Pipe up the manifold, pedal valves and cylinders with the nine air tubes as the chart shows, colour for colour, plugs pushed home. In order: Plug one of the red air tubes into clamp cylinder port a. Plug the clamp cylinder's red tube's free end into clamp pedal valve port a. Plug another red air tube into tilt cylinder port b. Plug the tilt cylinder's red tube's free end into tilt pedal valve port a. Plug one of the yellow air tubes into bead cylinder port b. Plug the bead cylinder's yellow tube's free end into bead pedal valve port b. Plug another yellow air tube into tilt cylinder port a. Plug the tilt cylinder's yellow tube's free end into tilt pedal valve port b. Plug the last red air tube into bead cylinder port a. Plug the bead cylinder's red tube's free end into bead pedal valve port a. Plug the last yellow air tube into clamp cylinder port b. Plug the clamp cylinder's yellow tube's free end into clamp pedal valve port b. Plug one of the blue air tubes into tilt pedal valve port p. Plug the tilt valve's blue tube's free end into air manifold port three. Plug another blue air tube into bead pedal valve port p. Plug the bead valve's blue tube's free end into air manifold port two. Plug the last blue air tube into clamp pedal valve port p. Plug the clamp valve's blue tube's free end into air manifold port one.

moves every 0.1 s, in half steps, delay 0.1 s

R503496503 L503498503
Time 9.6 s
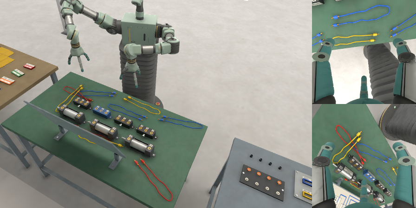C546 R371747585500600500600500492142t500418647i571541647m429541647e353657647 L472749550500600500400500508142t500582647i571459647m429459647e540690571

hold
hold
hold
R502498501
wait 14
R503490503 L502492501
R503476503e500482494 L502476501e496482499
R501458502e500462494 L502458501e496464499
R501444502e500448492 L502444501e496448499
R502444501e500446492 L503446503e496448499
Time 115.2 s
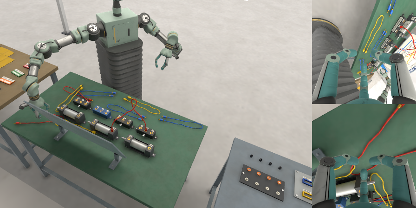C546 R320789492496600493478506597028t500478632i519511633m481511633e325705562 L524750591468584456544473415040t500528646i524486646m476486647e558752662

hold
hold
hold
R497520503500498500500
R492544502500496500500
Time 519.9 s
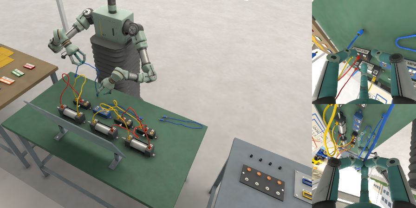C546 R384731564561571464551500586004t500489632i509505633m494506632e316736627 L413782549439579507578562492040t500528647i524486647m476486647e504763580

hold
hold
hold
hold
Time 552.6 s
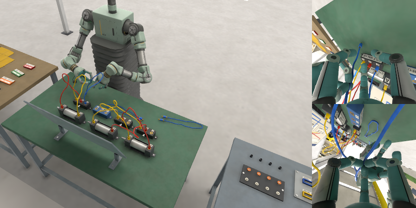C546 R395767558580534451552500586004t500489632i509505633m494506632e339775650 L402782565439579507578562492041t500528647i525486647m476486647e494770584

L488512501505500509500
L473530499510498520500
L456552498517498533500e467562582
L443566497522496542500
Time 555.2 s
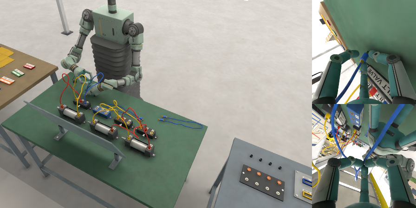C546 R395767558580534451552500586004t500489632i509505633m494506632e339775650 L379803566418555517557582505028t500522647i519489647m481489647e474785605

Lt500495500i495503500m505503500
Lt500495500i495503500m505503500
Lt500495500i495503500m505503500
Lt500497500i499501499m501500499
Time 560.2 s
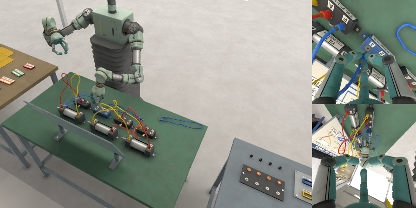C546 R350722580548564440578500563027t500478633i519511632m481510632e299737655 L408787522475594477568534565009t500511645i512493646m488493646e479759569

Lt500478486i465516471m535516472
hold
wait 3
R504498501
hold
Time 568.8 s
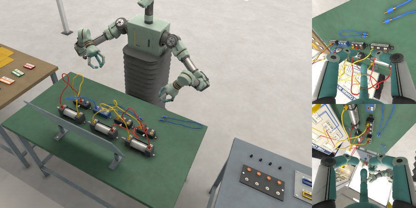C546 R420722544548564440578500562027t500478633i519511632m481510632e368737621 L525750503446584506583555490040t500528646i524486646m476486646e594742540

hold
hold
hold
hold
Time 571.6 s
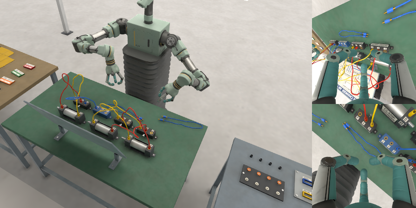C546 R446752535517596478405522521027t500478633i519511632m481510632e378708590 L524750503446584506583555490040t500528646i524486646m476486646e595742540

R532566489506420528500
R533566491507420525500
R533568491506420523500e554502454
R532568489508420521500e561508452
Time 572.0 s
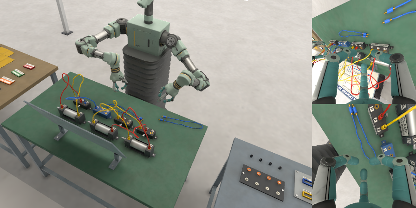C546 R451763534510599488403507478027t500478633i519511632m481510632e386705582 L524750503446584506583555490040t500528646i524486646m476486646e595742540

R532568489509420518500
R532568489511420518500
R527576493510430514500
R521584494509444510500
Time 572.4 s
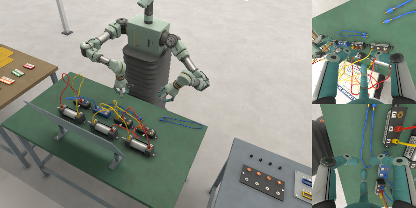C546 R456774532503600496421500439027t500478633i519511632m481510632e395706575 L524750503446584506583555490040t500528646i524486646m476486646e595742540

R514582498506466507500
R506568500503482503500
R501544504
R499522504
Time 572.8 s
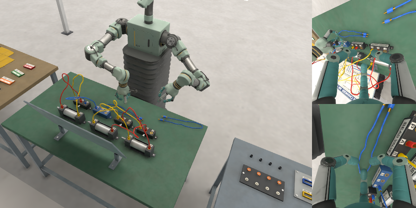C546 R458786531500600500434500425027t500478633i519511632m481510632e402711571 L524750503446584506583555490040t500528646i524486646m476486646e595742540

hold
hold
R501498502
hold
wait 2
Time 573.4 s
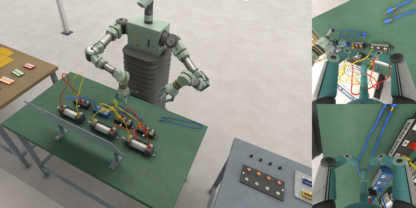C546 R458789531500600500434500425027t500478633i519511632m481510632e403713571 L524750503446584506583555490040t500528646i524486646m476486646e595742540

hold
hold
R497498503
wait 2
R495522505500502500500
R493546506500506500500
R491570507500508500500
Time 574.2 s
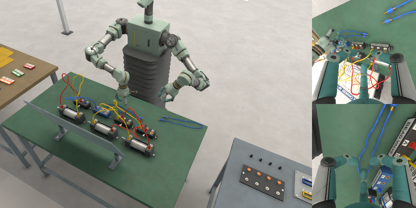C546 R458789531500600500434500425027t500478633i519511632m481510632e402713572 L524750503446584506583555490040t500528646i524486646m476486646e595742540

R491578507e506562513
R493576506500504500500
R495568505
R497558505498502501500
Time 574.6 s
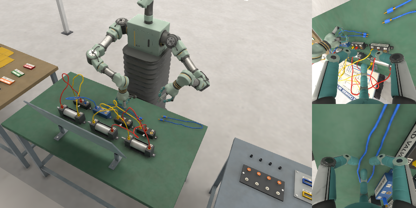C546 R457799531500600500432500427027t500478633i519511632m481510632e403722573 L524750503446584506583555490040t500528646i524486646m476486646e595742540

R499550504
R499532502
hold
R499504502
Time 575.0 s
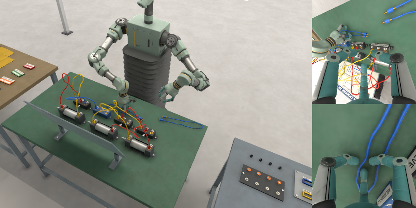C546 R456809532500600500431500428027t500478633i519511632m481510632e405728574 L524750503446584506583555490040t500528646i524486646m476486646e595742540

R499500502500500500500
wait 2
R499504502t500504500i497498500m503498500
R499508502t500505500i496498500m504498500
R499510502
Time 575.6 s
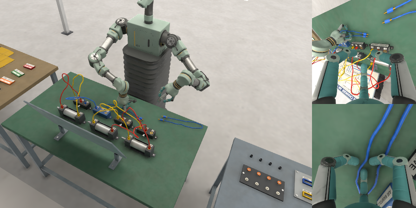C546 R456810532500600500431500428026t500479632i518511632m482510632e405728574 L524750503446584506583555490040t500528646i524486646m476486646e595742540

Rt500503501i497498501m504498501
Rt500502501i497498501
Rt500502501i497498501m503499501
R497508505t500503501i497498501m503498501
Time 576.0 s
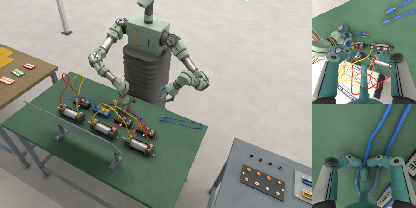C546 R456810531500600500431500428015t500485632i514508632m487507632e405728574 L524750503446584506583555490040t500528646i524486646m476486646e595742540

Rt500503501i497498501m503498501
Rt500503501i497498501m503498501
Rt500503501i497498501m503498501
Rt500504501i496498501m504498501
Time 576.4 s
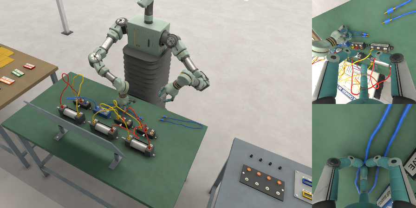C546 R456810531500600499431500428008t500488632i511506632m490505632e405728574 L524750503446584506583555490040t500528646i524486646m476486646e595742540

Ri500500501
Rt500500499i499499499m501500499
Rt500503498i495497497m505498497
R498508507t500504497i493496496m507496496
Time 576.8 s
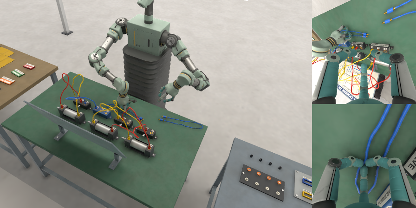C546 R456810531500600499431499428007t500489632i511506632m490505632e405728574 L524750503446584506583555490040t500528646i524486646m476486646e595742540

R498488507500502500500
R498464507499508498500
R499428504498520494500
R499394502495536491500
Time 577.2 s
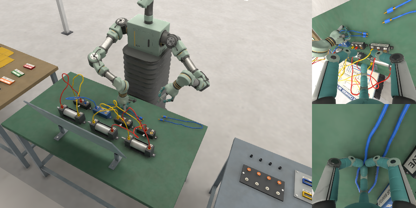C546 R456808532500600500429500429006t500489633i510506633m492505633e404727574 L524750503446584506583555490040t500528646i524486646m476486646e595742540

R501366504494554487500t500505497e459450509
R501350504495568483500
R502344501496576478500
R502350499497580476500
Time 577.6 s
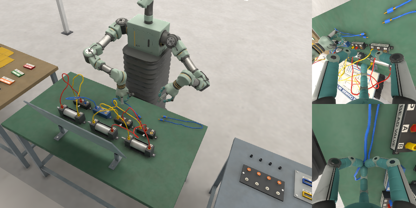C546 R457788531507600496412504452004t500489633i508506632m492505633e398720576 L524750503446584506583555490040t500528646i524486646m476486646e595742540

R503360497499582475500
R505370496501582475500
R505378496503582472500
R505384496505580472500e484488511
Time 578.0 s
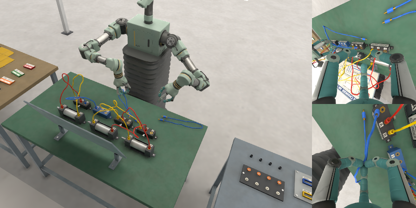C546 R457768531516598490402515489004t500489633i508506632m492505633e392713578 L524750503446584506583555490040t500528646i524486646m476486646e595742540

R506386498506580469500
R507388496508580469500
R507392496511580466500
R507396496513578465500
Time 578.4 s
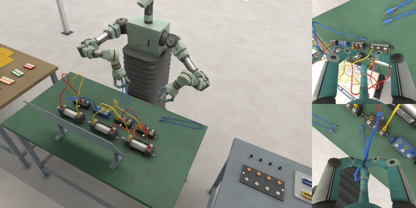C546 R459750529526595484410530532004t500489633i508506632m492505633e389710580 L524750503446584506583555490040t500528646i524486646m476486646e595742540

R507402496515578465500
R509406495517576464500
R510414493518576462500
R510418493520574461500e516516489
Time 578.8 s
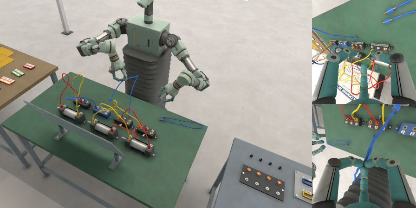C546 R461733528537590477443541571004t500489633i508506632m492505633e388709580 L524750503446584506583555490040t500528646i524486646m476486646e595742540

R510426493524572458500e518520489
R512430492526572458500
R512436490528570457500
R514440490528570457500
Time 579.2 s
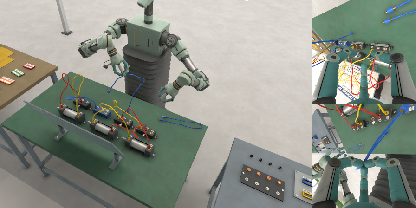C546 R463721526546584472485538591004t500489633i508506632m492505633e391711579 L524750503446584506583555490040t500528646i524486646m476486646e595742540

R514444490529568455500
R514446490531566454500
R512450490529560457500
R510456493528552459500
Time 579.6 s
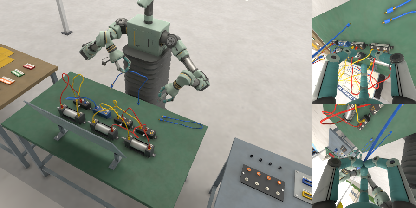C546 R465713524554577467528521594004t500489633i508506632m493505633e394714577 L524750503446584506583555490040t500528646i524486646m476486646e595742540

R509462495524542466500
R508472498518530474500
R504482499512518484500
Rt500505497
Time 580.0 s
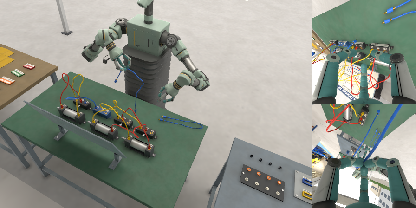C546 R467707522559572463550503587004t500489633i508506632m493505633e397717575 L524750503446584506583555490040t500528646i524486646m476486646e595742540

R499494502501504498500
hold
R499496504
hold
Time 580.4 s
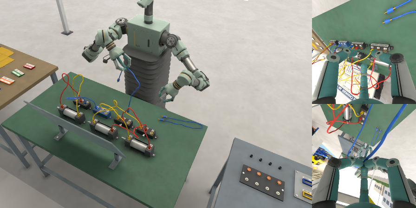C546 R467707522560571463553500585003t500489633i508506632m493505632e398717575 L524750503446584506583555490040t500528646i524486646m476486646e595742540

Ri495496497
hold
hold
hold
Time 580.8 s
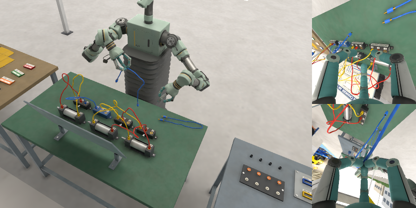C546 R467707522560571463553500585003t500489633i508505632m494505632e398717575 L524750503446584506583555490040t500528646i524486646m476486646e595742540

hold
Rt500506497
hold
hold
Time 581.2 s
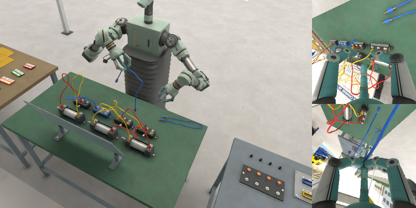C546 R467707522560571463553500585003t500489633i508506633m494505632e398717575 L524750503446584506583555490040t500528646i524486646m476486646e595742540

Ri495496496m504496496
hold
hold
hold
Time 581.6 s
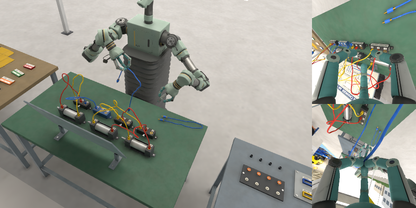C546 R467706522560571463553500585003t500490633i508506633m494505632e398717575 L524750503446584506583555490040t500528646i524486646m476486646e595742540

Le508488498
Le523472500
Le535452501
Le540442501
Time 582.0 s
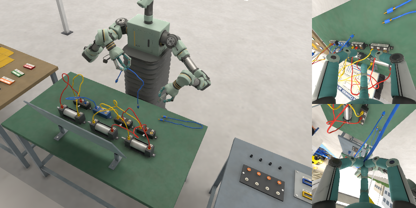C546 R467707522560571463553500585003t500490633i508506633m494505632e398717575 L524750503446584506583554490040t500528646i524486646m476486646e597740540

Le542434503
Le538432502
Le534432501
Le530436502
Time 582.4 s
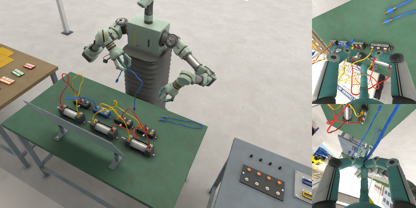C546 R467706522560571463552500585003t500490633i508506633m494505632e398717575 L524750503446584507583554490040t500528646i524486646m476486646e604730541

Le523444502
hold
hold
hold
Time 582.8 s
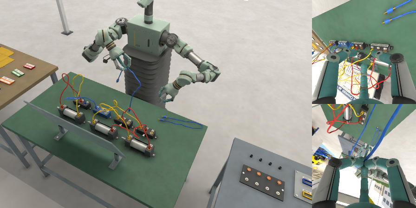C546 R467706522560571463553500585003t500490633i508506633m494505632e398717575 L524750503446584506583554490040t500528646i524486646m476486646e608721542

hold
hold
hold
hold
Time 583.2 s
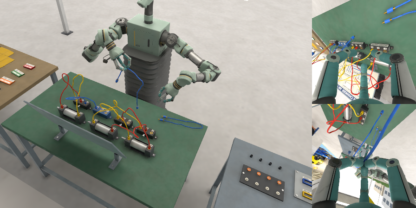C546 R467707522560571463553500585003t500490633i508506633m494505632e398717575 L524750503446584506583555490040t500528646i524486646m476486646e609720542

hold
L487500520501500502500
L475502536501500504500
L458506557500500508500
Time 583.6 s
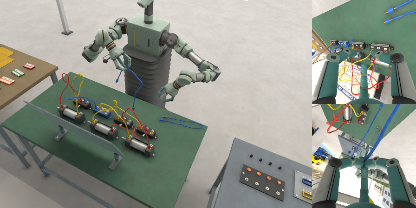C546 R467707522560571463553500585003t500490633i508506633m494505632e398717575 L523750504445584507583555490040t500528646i524486646m476486646e609720542

L447508571500498508500
L443508578501498510500
L444508576501498510500
L454506565
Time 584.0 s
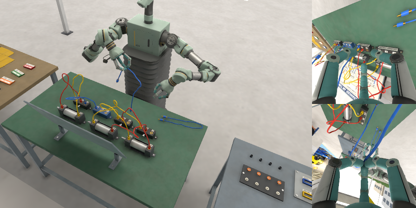C546 R467707522560571463552500585003t500490633i508506633m494505632e398717575 L517751513442581506581558491040t500528646i524486646m476486646e609722543

L464504549502500508500
L476502534
hold
hold
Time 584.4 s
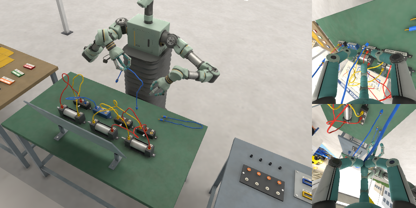C546 R467707522560571463553500585003t500490633i508506633m494505632e398717575 L510753521439579507578562492040t500528646i524486646m476486646e608724543

hold
hold
hold
hold
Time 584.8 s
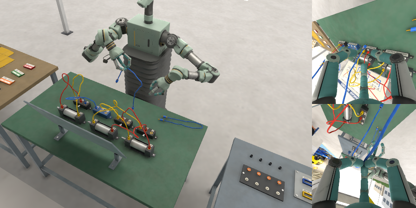C546 R467707522560571463553500585003t500490633i508506633m494505632e398717575 L509753522438579507578562492040t500528646i524486646m476486646e608725543

hold
hold
hold
hold
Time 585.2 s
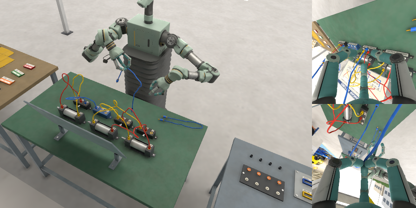C546 R467707522560571463553500585003t500490633i508506633m494505632e398717575 L509753522438579507578562492040t500528646i524486646m476486646e608725543

hold
hold
hold
hold
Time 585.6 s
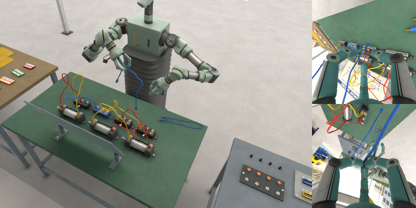C546 R467707522560571463553500585003t500490633i508506633m494505632e398717575 L509753522438579507578562492040t500528646i524486646m476486646e608725543

hold
hold
hold
hold
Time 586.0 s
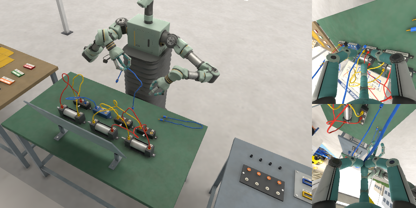C546 R467707522560571463553500585003t500490633i508506633m494505632e398717575 L509753522438579507578562492040t500528646i524486646m476486646e608725543

hold
hold
hold
hold
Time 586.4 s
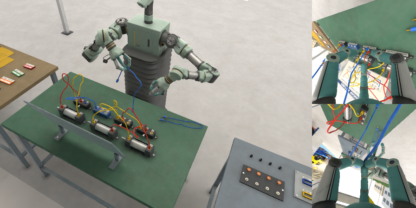C546 R467707522560571463553500585003t500490633i508506633m494505632e398717575 L509753522438579507578562492040t500528646i524486646m476486646e608725543

hold
hold
hold
hold
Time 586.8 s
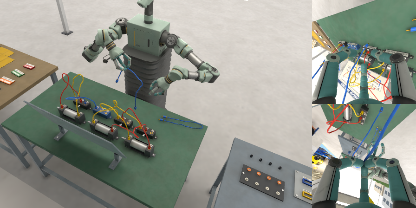C546 R467707522560571463553500585003t500490633i508506633m494505632e398717575 L509753522438579507578562492040t500528646i524486646m476486646e608725543

hold
hold
hold
hold
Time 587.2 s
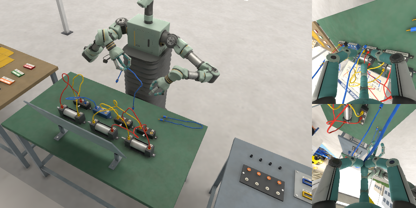C546 R467707522560571463553500585003t500490633i508506633m494505632e398717575 L509753522438579507578562492040t500528646i524486646m476486646e608725543

hold
hold
hold
hold
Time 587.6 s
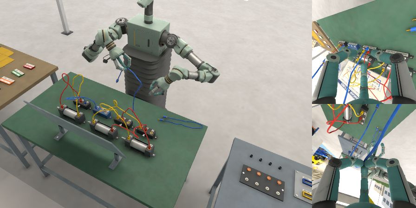C546 R467707522560571463553500585003t500490633i508506633m494505632e398717575 L509753522438579507578562492040t500528646i524486646m476486646e608725543

hold
hold
hold
hold
